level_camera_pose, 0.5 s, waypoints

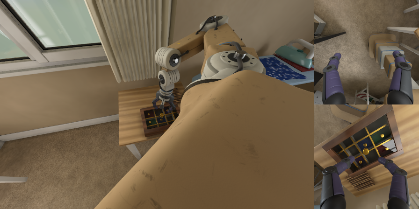R 34 512 342, -6 100 0, -95 -5 30, 59, tips 0 -39 146, 0 37 146. L -419 333 -155, 0 100 0, 53 0 85, 126, tips 0 75 146, 0 -74 147. Base. Head -58 54. Camera 654, 0 81 59, 100 0 0
R508628335494600500405495530059t500500500i500500500 L395583211500600500553500585126t500500500i500500500 B500500500 E500500

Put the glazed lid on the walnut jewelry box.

R509626335496600500405496530061t500499500i500501500
